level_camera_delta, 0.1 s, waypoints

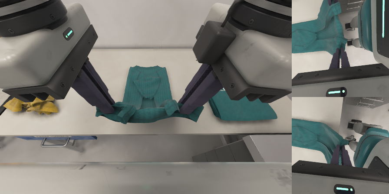R 91 207 123, -14 99 0, 0 0 -100, 8. L -87 207 123, 14 99 0, 0 0 -100, 6. Base. Head 0 54. Camera 1290, 0 81 58, 100 0 0

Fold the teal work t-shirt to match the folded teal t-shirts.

R500490571500499500499 L499490571500499500501 E501500
